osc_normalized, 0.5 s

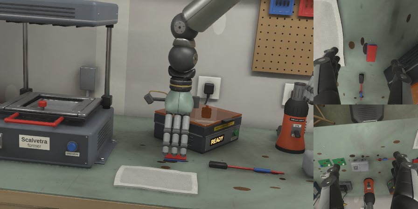R 401 -51 244, 0 0 -100, 0 100 0, 126, tips 0 -75 145, 23 74 147, 0 74 147, -23 74 147. L 522 321 61, 0 -1 -100, 100 -2 0, 126, tips 0 74 145, 23 -73 146, 0 -73 147, -23 -73 147. Camera -476 310 407, 97 7 -24, 9 -99 7

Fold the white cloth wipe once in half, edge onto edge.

[0.000, 0.000, 0.000, 0.000, 0.000, 0.000, -1.00, 0.000, 0.000, 0.000, 0.000, 0.000, 0.000, 0.000, 0.000, 0.000, 0.000, 0.000, 0.000, -0.132, -0.026, 0.034, -0.015, 0.000, -0.421, -0.48, 0.000, -0.081, 0.001, 0.000, 0.109, -0.002, 0.000, 0.114, 0.001, 0.000, 0.109, -0.002]
